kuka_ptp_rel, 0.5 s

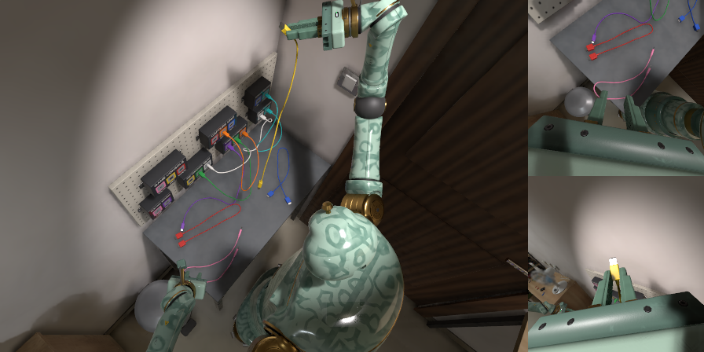R joints 132 51 -48 73 133 -115 43, 452 -335 1604, 81 47 -36, 51 -86 0, 14. L joints 99 69 -114 135 85 -52 24, 371 188 992, 24 -44 -87, -87 -50 1, 30. Torso joints 378. Base. Camera 170 260 2103, 19 -42 -89, -80 -58 11

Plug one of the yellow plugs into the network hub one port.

R: GRIP(0.5)
